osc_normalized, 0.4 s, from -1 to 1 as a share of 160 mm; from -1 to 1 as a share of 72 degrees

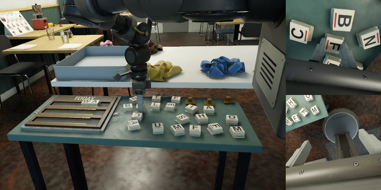R 315 42 330, 0 0 -100, 0 -100 0, 110. L 468 497 23, 0 0 -100, 98 21 0, 33. Base. Camera -294 274 437, 87 24 -42, 25 -97 -5

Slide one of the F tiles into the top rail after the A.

[0.000, 0.000, 0.000, 0.000, 0.000, 0.000, -1.00, -0.015, 0.188, 0.275, 0.002, -0.017, -0.014, 0.99, 0.000, 0.000, 0.000]
